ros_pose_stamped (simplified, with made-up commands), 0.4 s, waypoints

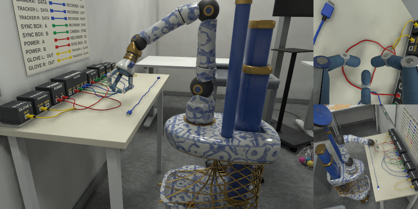R 436 174 869, 32 55 -77, 94 -10 31, 22, tips 0 -20 132, 16 10 132, -16 10 132. Base. Camera 74 1070 1156, 18 -92 -35, -98 -19 1
pose: {position: {x: 0.4359, y: 0.1739, z: 0.8693}, orientation: {x: -0.668, y: -0.664, z: -0.324, w: 0.087}}
gripper: {position: 0.0224}
thumb: {thumb_x: 0.0000, thumb_y: -0.0195, thumb_z: 0.1323}
index: {index_x: 0.0164, index_y: 0.0096, index_z: 0.1323}
middle: {middle_x: -0.0164, middle_y: 0.0099, middle_z: 0.1322}
base: {forward: 0.0000, left: 0.0000, turn_left: 0.000}

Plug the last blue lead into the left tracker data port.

pose: {position: {x: 0.3511, y: 0.2109, z: 0.8479}, orientation: {x: -0.491, y: -0.812, z: -0.277, w: 0.153}}
gripper: {position: 0.0230}
thumb: {thumb_x: 0.0000, thumb_y: -0.0202, thumb_z: 0.1327}
index: {index_x: 0.0159, index_y: 0.0094, index_z: 0.1326}
middle: {middle_x: -0.0163, middle_y: 0.0099, middle_z: 0.1323}
base: {forward: 0.0001, left: 0.0000, turn_left: 0.000}
